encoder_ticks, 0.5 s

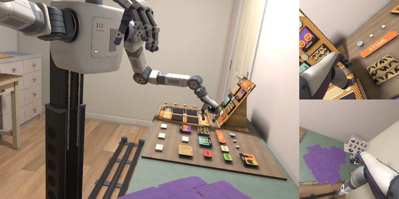R joints 108 66 -76 122 -98 91 -125, 478 -261 479, 0 0 -100, 100 0 0, 96, tips 15 -12 123, 21 106 124, 4 106 125, -13 107 122, -28 104 102. L joints -18 41 22 100 32 -59 20, 423 554 64, 0 0 -100, -89 -45 0, 41, tips 15 -19 125, 24 -75 126, 6 -75 126, -10 -40 66, -21 -39 59. Torso joints 798. Base. Camera 884 -794 517, -52 81 -26, 82 56 10
3274,2797,1185,3439,928,3087,630,96,15,-12,123,21,106,124,4,106,125,-13,107,122,-28,104,102,1842,2515,2295,3181,2414,1382,2278,41,15,-19,125,24,-75,126,6,-75,126,-10,-40,66,-21,-39,59,798,0,0,2048

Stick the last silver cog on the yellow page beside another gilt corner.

3274,2798,1186,3440,929,3086,631,96,15,-12,123,21,106,124,4,106,125,-13,107,122,-28,104,102,2144,2491,2101,2992,2330,1353,2296,40,15,-19,125,24,-75,126,6,-75,126,-10,-40,65,-21,-39,59,798,0,0,2048
